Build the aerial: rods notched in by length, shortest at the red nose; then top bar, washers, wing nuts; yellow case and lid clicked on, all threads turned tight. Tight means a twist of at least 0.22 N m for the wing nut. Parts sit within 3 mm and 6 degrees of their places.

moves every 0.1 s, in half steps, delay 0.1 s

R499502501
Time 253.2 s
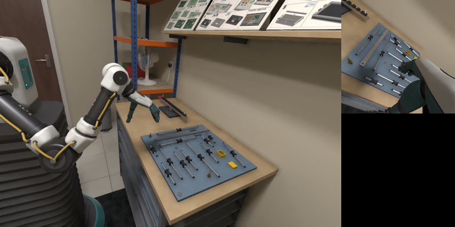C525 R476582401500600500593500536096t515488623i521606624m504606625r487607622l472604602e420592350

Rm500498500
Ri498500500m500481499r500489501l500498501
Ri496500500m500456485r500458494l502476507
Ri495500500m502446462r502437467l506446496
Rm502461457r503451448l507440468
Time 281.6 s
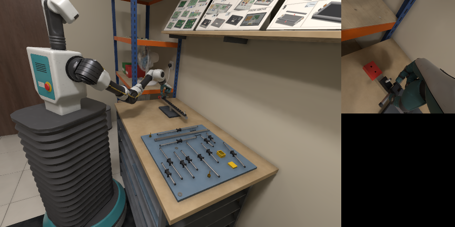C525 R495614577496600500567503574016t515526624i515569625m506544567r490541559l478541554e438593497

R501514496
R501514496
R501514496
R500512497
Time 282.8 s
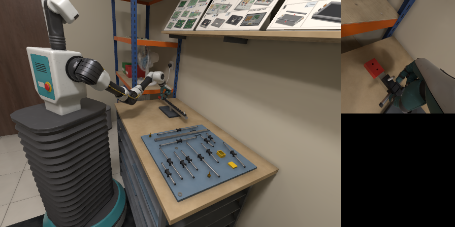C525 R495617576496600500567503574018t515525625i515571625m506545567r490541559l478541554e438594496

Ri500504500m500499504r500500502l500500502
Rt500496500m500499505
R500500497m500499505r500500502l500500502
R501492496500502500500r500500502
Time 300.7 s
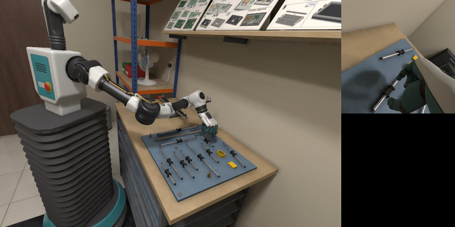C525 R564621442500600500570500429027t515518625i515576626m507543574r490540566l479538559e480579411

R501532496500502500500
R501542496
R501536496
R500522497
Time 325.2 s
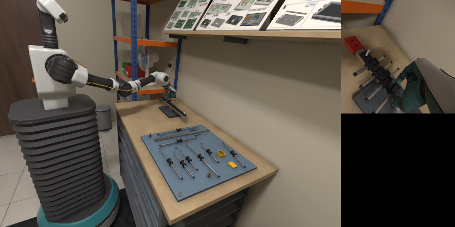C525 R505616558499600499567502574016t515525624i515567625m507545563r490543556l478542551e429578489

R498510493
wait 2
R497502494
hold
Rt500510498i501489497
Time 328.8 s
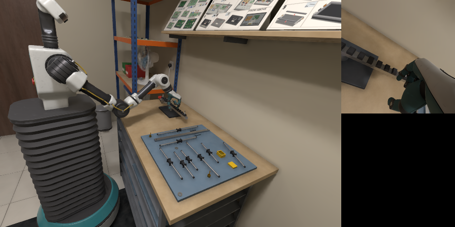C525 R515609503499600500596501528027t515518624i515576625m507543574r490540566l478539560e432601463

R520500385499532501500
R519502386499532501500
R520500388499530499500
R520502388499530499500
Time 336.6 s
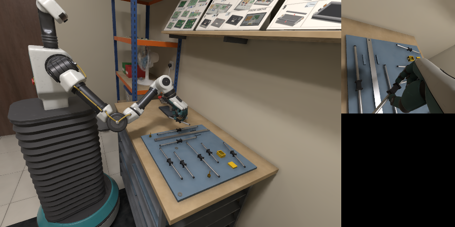C525 R521602450499600500597501475016t515525624i515567625m507544563r490542556l478542551e441602420

R508508494500500500500 B525473501
R507508493 B521478501
B511488501
hold
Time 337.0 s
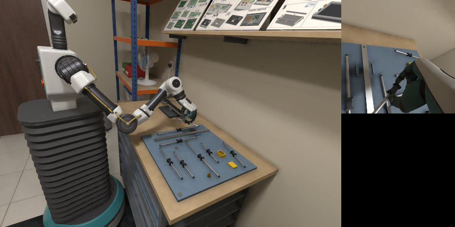C525 R535604448499600500597501476016t515525624i515567625m507544563r490542556l478542551e454602419

hold
hold
hold
hold
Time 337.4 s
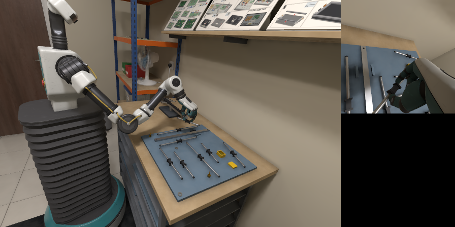C525 R534602449500600500597500476016t515525624i515567625m507544563r490542556l478542551e454602419

hold
hold
hold
hold
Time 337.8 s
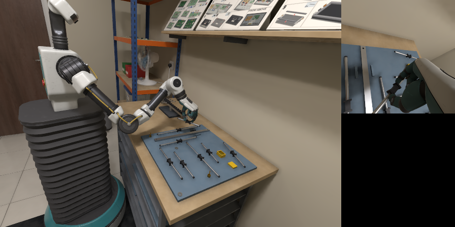C525 R534603448499600500597500476016t515525624i515567625m507544563r490542556l478542551e455602419

hold
R493502513500496500500
R488502536500490500500
R482502566500482500500
R477504586500474500500
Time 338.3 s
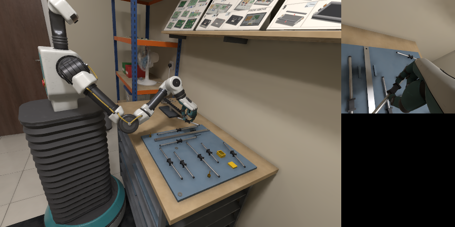C525 R533603452499600500598501479016t515525624i515567625m507544563r490542556l478542551e454603422

R472504600500468500500
R470504606501466499500
R471504607501466499500
R473504606501466501500
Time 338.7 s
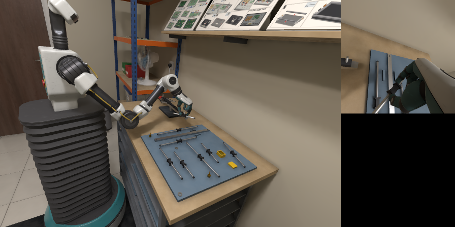C525 R528603472500600499600500499016t515525624i515567625m507544563r490542556l478542551e450606440

R471504607501466501500
R471502607501466499500
R470504606501468499500
R471502607501466499500
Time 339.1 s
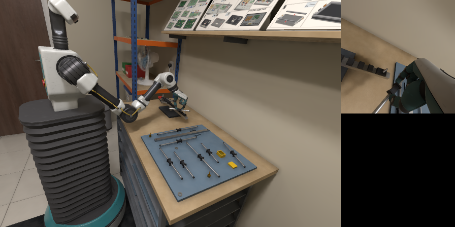C525 R523604494500600500597501523016t515525624i515567625m507544563r490542556l478542551e444605457

R471504607501466501500
R471504607501466501500
R470504609503466500500
R470504609501466499500
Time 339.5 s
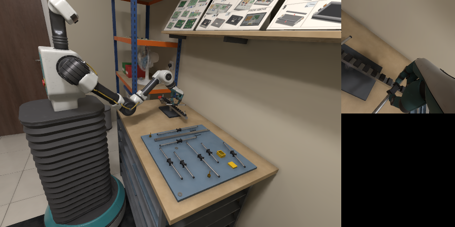C525 R517604517499600499589501545016t515525624i515567625m507544563r490542556l478542551e439600472

R471504607501466499500
R472506603501468499500
R474518596503468500500
R476530581501472501500
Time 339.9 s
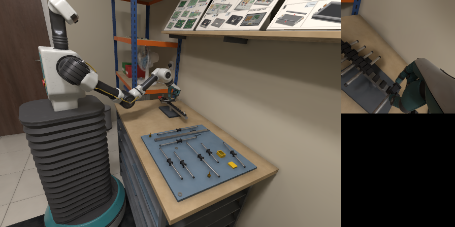C525 R512605539500600499576500565016t515525624i515567625m507544563r490542556l478542551e436593482

R485538549500480500500
R494536519501490499500
R499524499
R500510494
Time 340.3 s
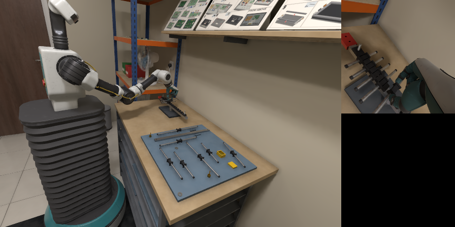C525 R508611552500600499566501575016t515525624i515567625m507544563r490542556l478542551e434589486

hold
hold
R500502497
R500506497500504503500
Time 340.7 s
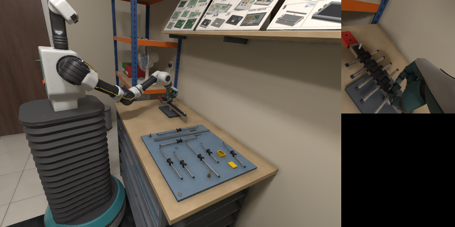C525 R509612552500600500566500576016t515525624i515567625m507544563r490542556l478542551e434590485

R500508497
R500510494500504503500
R500512494
R498514496
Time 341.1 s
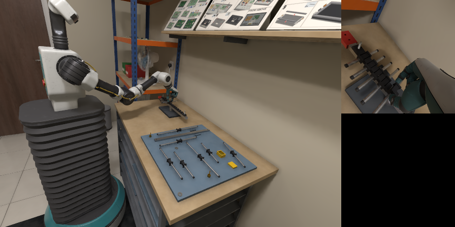C525 R509614552498600500567501574016t515525624i515567625m507544563r490542556l478542551e434590486

R498514496
R498514496t500511498r500501500
R498512496
R498510496
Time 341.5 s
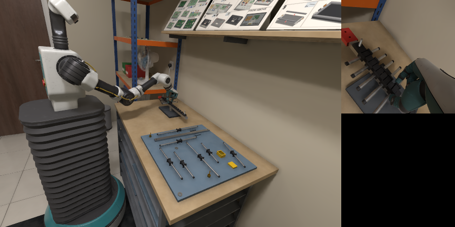C525 R509617552498600500567501574016t515525624i515567625m507544563r490542556l478542551e434590485

hold
R500504494
hold
hold
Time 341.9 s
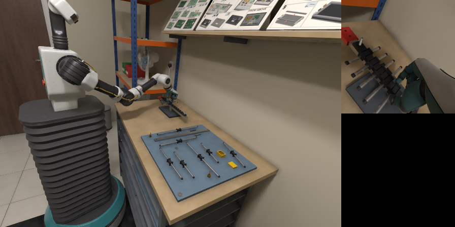C525 R509617552498600500567501574016t514525624i515567625m507544563r490543556l478542551e434591485

R498500496
hold
hold
hold
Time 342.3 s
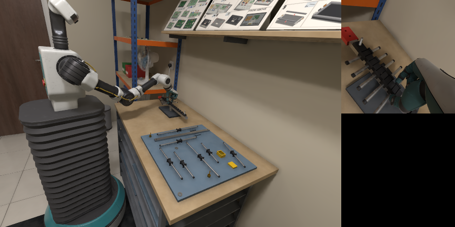C525 R509617552498600500567501574016t514525624i515567625m507544563r490543556l478542551e434591485

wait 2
Rt501508498i501492498
R501498496t500502500i500498500
Rt500499500i500501500
Rt500497500i500503500
R498500496t500495500i500506500m500500501
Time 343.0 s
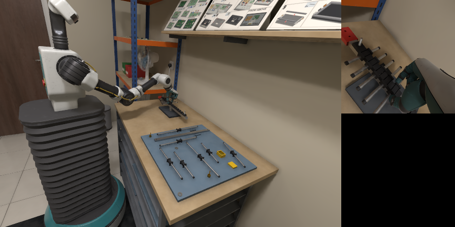C525 R509617552498600500567501574018t514523624i515568625m507544563r490543556l478542551e434591485

Rt500493500i500508500m500499505r500498504l500499501
Rt501496500i500505500m500498507r500499504l501498505
Rm500499507r500499507l500498504
Rm499500505r500499505l501498504
